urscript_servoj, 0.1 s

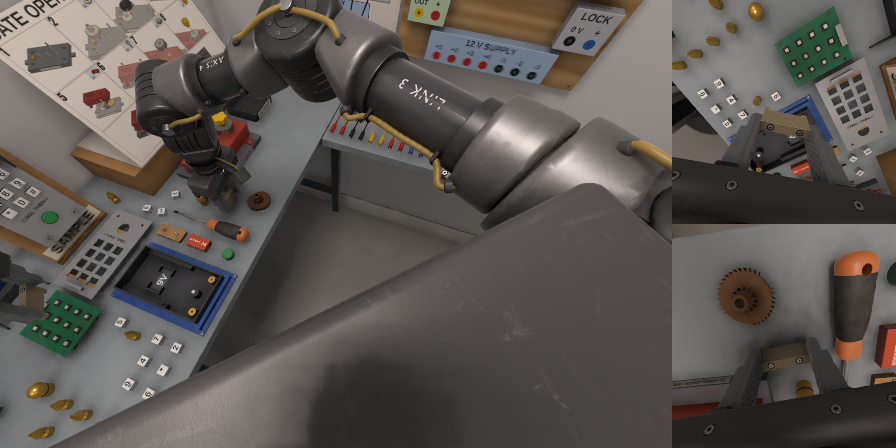R joints 92 -12 -119 61 -65 15 117, 562 28 822, 1 -1 -100, -75 66 -1, 47. L joints 120 50 -118 133 -74 11 81, 400 320 972, 0 0 -100, 100 0 0, 47. Torso joints 710. Base. Camera 109 -29 1388, 43 -21 -88, -44 -90 0
servoj([1.6005, -0.2062, -2.0689, 1.0615, -1.1384, 0.2552, 2.0343]) # right
rq_move(146) # right
servoj([2.0878, 0.8661, -2.0555, 2.3297, -1.2906, 0.1846, 1.4087]) # left
rq_move(146) # left
set_torso([0.710])
set_base([0.000, 0.000, 0.0000])

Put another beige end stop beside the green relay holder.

servoj([1.6182, -0.2005, -2.0560, 1.0774, -1.1508, 0.2600, 2.0395]) # right
rq_move(176) # right
servoj([2.0880, 0.8662, -2.0554, 2.3306, -1.2906, 0.1843, 1.4095]) # left
rq_move(175) # left
set_base([0.000, 0.000, -0.0003])
